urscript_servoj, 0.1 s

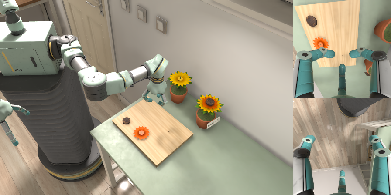R joints 100 6 -75 89 -129 134 127, 451 43 302, 0 0 -100, 0 100 0, 142, tips 0 -82 147, 71 41 147, -71 41 147. L joints 98 24 89 101 50 104 -2, 231 641 182, 0 0 -100, -91 42 0, 40, tips 0 28 132, 24 -14 133, -24 -14 132. Torso joints 363. Base. Camera 986 568 1066, -66 2 -75, 3 100 0
servoj([1.7508, 0.0962, -1.3143, 1.5563, -2.2550, 2.3345, 2.2140]) # right
rq_move(0) # right
set_thumb([0.000, -0.082, 0.147]) # right
set_index([0.071, 0.041, 0.147]) # right
set_middle([-0.071, 0.041, 0.147]) # right
servoj([1.7141, 0.4160, 1.5476, 1.7568, 0.8808, 1.8232, -0.0317]) # left
rq_move(184) # left
set_thumb([0.000, 0.028, 0.132]) # left
set_index([0.024, -0.014, 0.133]) # left
set_middle([-0.024, -0.014, 0.132]) # left
set_torso([0.363])
set_base([0.000, 0.000, 0.0000])

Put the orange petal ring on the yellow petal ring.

servoj([1.7507, 0.0957, -1.3137, 1.5568, -2.2550, 2.3347, 2.2152]) # right
servoj([1.6147, 0.2967, 1.6097, 1.8157, 0.9718, 1.8276, 0.0265]) # left
set_base([0.000, 0.000, -0.0003])
